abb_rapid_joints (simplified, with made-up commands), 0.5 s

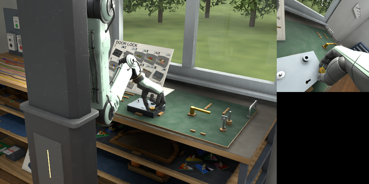R joints -15 -3 118 -36 -100 62, 490 -4 64, 0 -1 -100, 54 -84 0, 23, tips 17 33 148, 30 75 150, 8 75 150, -13 51 67. Torso joints 731. Base. Camera -800 -758 735, 78 51 -37, 55 -83 1
MoveAbsJ [-15.4,-3.5,117.8,-35.9,-99.6,61.8], v10, fine, tool0;
g_MoveTo 22.8;
Set_thumb [16.6,33.0,148.2];
Set_index [30.4,75.4,149.8];
Set_middle [7.8,74.6,149.8];
Set_ring [-13.4,51.3,67.2];
Set_torso [731.1];
Set_base [0.0,0.0,0.0];

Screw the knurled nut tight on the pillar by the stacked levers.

MoveAbsJ [-3.4,-10.9,125.0,-13.2,-79.4,20.5], v200, fine, tool0;
g_MoveTo 30.1;
Set_thumb [19.7,31.6,148.2];
Set_index [30.4,79.9,149.8];
Set_middle [7.8,80.7,149.0];
Set_ring [-13.3,49.3,78.0];
Set_base [-0.1,0.0,0.0];
